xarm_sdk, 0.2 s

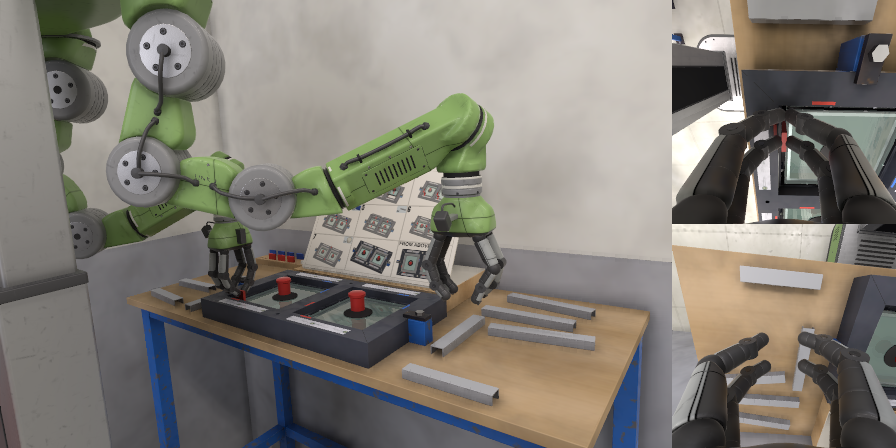R 341 -508 121, 0 0 -100, -12 99 0, 32, tips 18 -24 147, 18 24 146, -18 24 147, -18 -24 147. L 287 5 64, 0 -1 -100, 100 -1 0, 0, tips 18 7 146, 18 -6 146, -18 -8 147, -18 10 147. Base. Camera -318 -818 351, 75 64 -16, 64 -76 -7
right.set_servo_cartesian([340.5, -508.3, 120.7, -179.8, 0.0, -173.4])
right.set_gripper_position(213)
right.move_thumb(18.5, -24.1, 146.6)
right.move_index(18.4, 23.6, 146.4)
right.move_middle(-18.4, 24.3, 146.8)
right.move_ring(-18.4, -24.2, 146.6)
left.set_servo_cartesian([287.3, 5.5, 64.3, -179.8, 0.4, 89.5])
left.set_gripper_position(0)
left.move_thumb(18.1, 7.5, 146.3)
left.move_index(18.4, -5.7, 146.0)
left.move_middle(-18.4, -8.5, 147.1)
left.move_ring(-18.4, 9.5, 146.9)
base.move(0.0, 0.0, 0.0)

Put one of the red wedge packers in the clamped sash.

right.set_servo_cartesian([340.3, -508.3, 120.9, -179.8, 0.0, -173.4])
right.set_gripper_position(211)
right.move_thumb(18.3, -23.6, 147.1)
right.move_index(18.4, 23.2, 146.3)
right.move_middle(-18.4, 24.4, 146.7)
right.move_ring(-18.4, -24.3, 146.5)
left.set_servo_cartesian([286.6, 6.2, 59.9, -179.9, 0.4, 89.5])
left.move_thumb(18.1, 5.7, 145.8)
left.move_index(18.4, -2.6, 144.9)
left.move_middle(-18.4, -1.4, 144.1)
left.move_ring(-18.4, 3.3, 144.6)
base.move(0.1, 0.0, 0.0)
